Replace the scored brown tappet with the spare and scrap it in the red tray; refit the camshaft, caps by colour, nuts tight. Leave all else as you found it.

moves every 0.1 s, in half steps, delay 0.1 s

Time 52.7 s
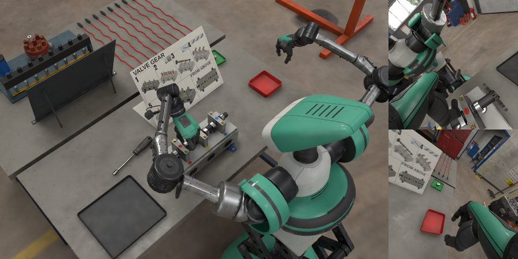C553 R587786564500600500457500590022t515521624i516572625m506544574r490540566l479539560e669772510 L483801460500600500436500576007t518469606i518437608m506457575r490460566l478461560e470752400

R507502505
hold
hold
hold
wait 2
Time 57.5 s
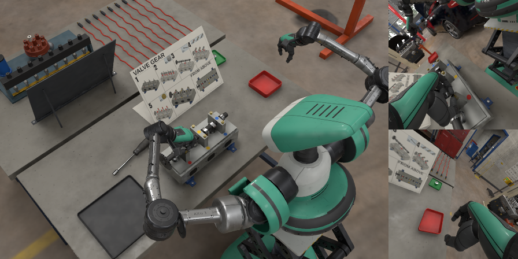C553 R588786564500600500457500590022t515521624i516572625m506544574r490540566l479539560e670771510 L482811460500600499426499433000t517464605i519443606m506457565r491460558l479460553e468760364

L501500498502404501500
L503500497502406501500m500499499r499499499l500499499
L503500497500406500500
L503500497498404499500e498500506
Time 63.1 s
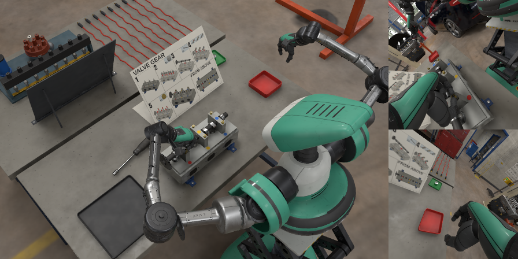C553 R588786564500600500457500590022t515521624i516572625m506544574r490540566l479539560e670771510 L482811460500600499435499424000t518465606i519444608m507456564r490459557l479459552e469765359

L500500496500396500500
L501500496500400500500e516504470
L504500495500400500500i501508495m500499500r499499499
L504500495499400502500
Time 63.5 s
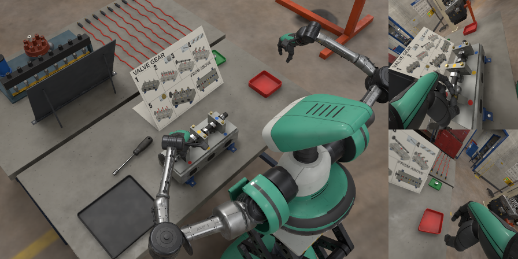C553 R588786564500600500457500590022t515521624i516572625m506544574r490540566l479539560e670771510 L482810460500600499504499400000t517465606i520444608m507455563r490458556l478458551e472767352

L504500495499398502500e490466537
L506500496499394502500
L506500496499388502500
L505500498497386501500e490426614
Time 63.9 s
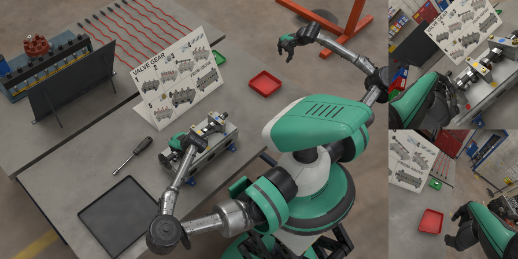C553 R588786564500600500457500590022t515521624i516572625m506544574r490540566l479539560e670771510 L482810459501600500565499424000t517465606i520444608m507455563r490457556l478458551e470761358

L505500498497386501500
L506500500497386503500e507444624
L506500500497386503500e517456620
L506502500497388501500e532450604
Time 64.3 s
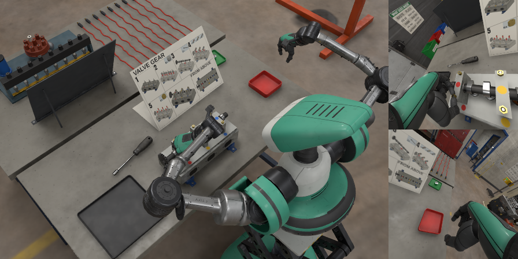C553 R588786564500600500457500590022t515521624i516572625m506544574r490540566l479539560e670771510 L483810458501600501600499509000t518465606i520444608m507455563r490457556l478458551e471746388

L506502502497388501500t501495498i500507496e540448588
L506500502497398501500t501498499i500503499e540456570
L504500501498414499500t500501500i500500501e532470551
L504500501498424499500i501499500e537466539
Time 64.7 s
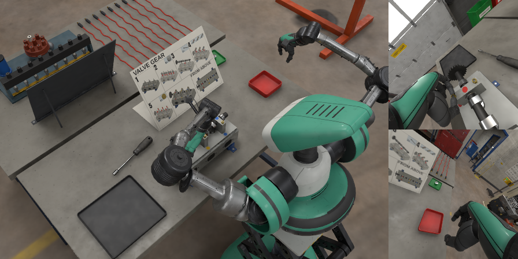C553 R588786564500600500457500590022t515521624i516572625m506544574r490540566l479539560e670771510 L484811459500600500565500576001t518465606i519444608m507455563r490457556l478458551e478737402

L502500501498450499500t500502500i501498500e534466528
L499498502500482500500t500503500i500497500
L498498499500534500500t500505501i500496500
L499500497501582498500t500503500e497488467
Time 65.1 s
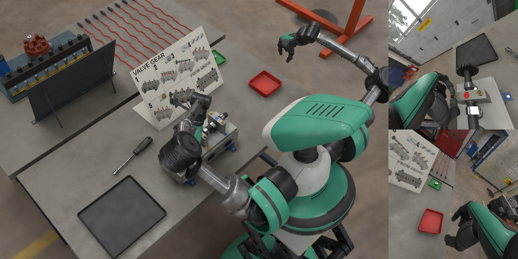C553 R588786565500600500457500591022t515521624i516572625m506544574r490540566l479539560e670771510 L484811459500600500543500590005t518468606i520441609m507455563r490457556l478458551e483732405

L497498497501606498500t500500501i499496499m500501504r500500503l501502502
L497498497500612500500t500499500m500501506r500501504l501502503e475508429
L498500499502614501500i498499500m500500506r501503504l500502505e462534413
L497500501503614499500m500500506r500501505l500501504e453560397
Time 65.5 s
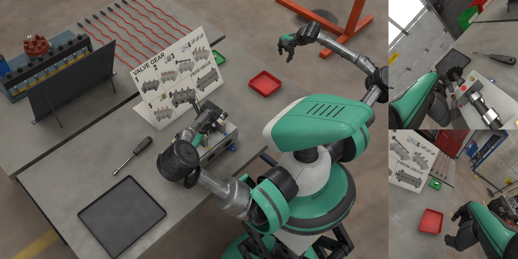C553 R588786564500600500457500590022t515521624i516572625m506544574r490540566l479539560e670771510 L483811459501600500590500543008t517470607i519437608m507456566r490458558l479460553e480732395

L497500501503612499500m500501505r500501505e450590387
L497498501502612501500r500500504l501500502
L498498499502612501500m500500502l501500502
L500498500503612499500r500500502
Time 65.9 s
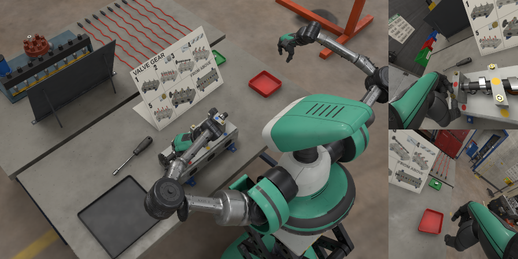C553 R588786564500600500457500590022t515521624i516572625m506544574r490540566l479539560e670771510 L482810459500600499588499452007t518469606i518437608m507457573r490460565l479461558e470752366

L499500502503608499500l500500502
L499500504503602499500l500500501
L497500503503598499500
L499500504503598497500
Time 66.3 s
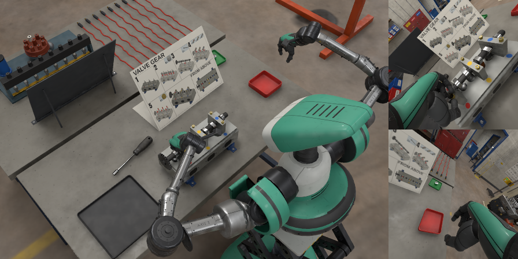C553 R588786564500600500457500590022t515521624i516572625m506544574r490540566l479539560e670771510 L482810459499600499528499404008t518469606i518437608m507456574r490460566l479461560e472765352

L499500502503598497500
L499500502501596496500
L501500503501598496500
L501500503501604498500
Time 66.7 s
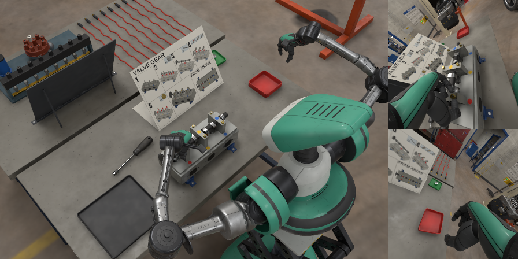C553 R588786564500600500457500591022t515521624i516572625m506544574r490540566l479539560e670771510 L482811460499600500458499409008t518469606i518437608m507456574r490460566l479461560e470765357

L501500503501610498500t500498500i500503500
L504498501499612497500t500495500i500505500
L506498502499612497500i500505500
L504500501499614497500i501505500e491488603
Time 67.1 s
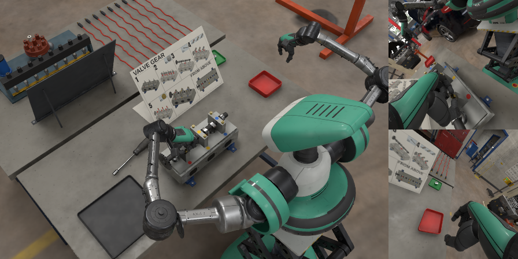C553 R588786564500600500457500591022t515521624i516572625m506544574r490540566l479539560e670771510 L483811460499600500405499468003t518467606i518440608m507456574r490460566l479461560e466762376

L504500500499608497500t500503500i501506500
L504498500498570499500t500502499i500501499
L503500499497528501500t500498498i500502497m500500499r500500499l500500499
Lt501494497i501505496m500500497r500500497l501500497
